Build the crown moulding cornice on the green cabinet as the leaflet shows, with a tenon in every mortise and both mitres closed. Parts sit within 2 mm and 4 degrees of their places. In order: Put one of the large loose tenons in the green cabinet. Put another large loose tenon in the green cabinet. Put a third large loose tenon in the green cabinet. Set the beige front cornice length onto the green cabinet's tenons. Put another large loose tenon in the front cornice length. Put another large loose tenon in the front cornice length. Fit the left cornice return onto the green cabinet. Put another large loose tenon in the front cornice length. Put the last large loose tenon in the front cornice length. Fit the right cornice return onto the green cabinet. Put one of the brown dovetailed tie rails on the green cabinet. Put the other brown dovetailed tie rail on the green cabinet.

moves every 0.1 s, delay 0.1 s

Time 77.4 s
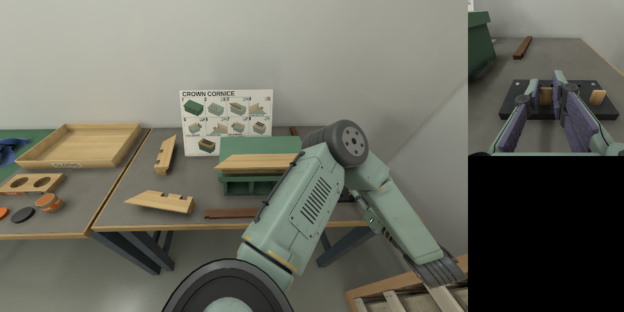C543 R617622336498524597600499502019e558555318

R489472504497499498500
R485470506496499498500
R482465507495499497500e468468505
R478458508493499496500e458465506
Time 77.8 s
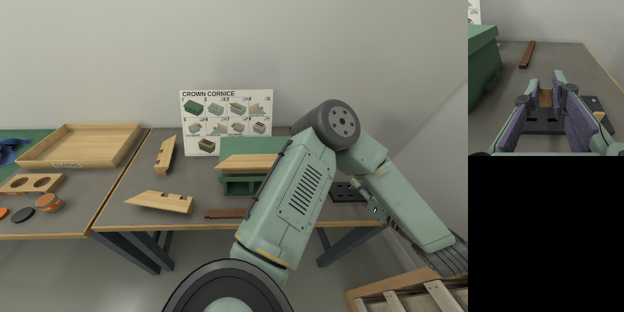C543 R611607338498530595600496503019e547542321

R475453509492499495500e448474512
R472452511492499495500e443488517
R470452512492498495500e443494515
R466454513490497494500e440491509
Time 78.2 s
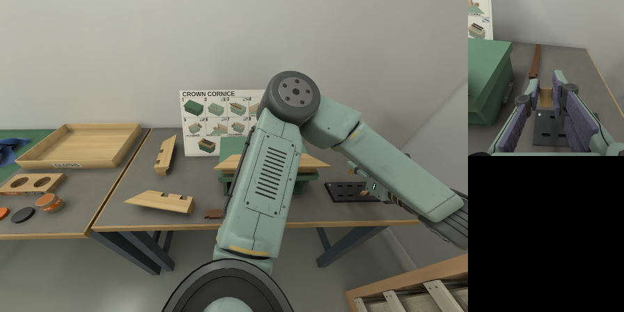C543 R602590341500540592599490505019e530536324

R463459512488497493500
R457464513486497492500
R452470513484496491500
R448478514482495491500
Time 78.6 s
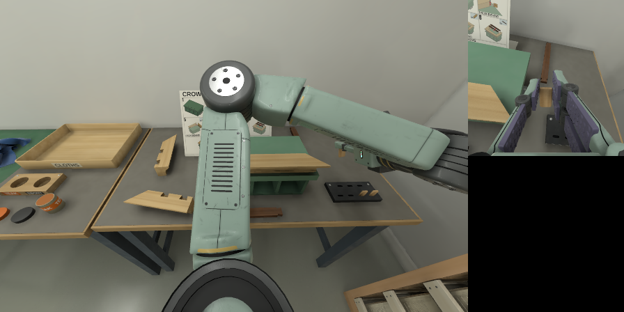C543 R586574346502556583598481511019e504532327

R446485514480494491500
R444491514479493490500e435522492
R445495513479493490500
R443499513478492491500
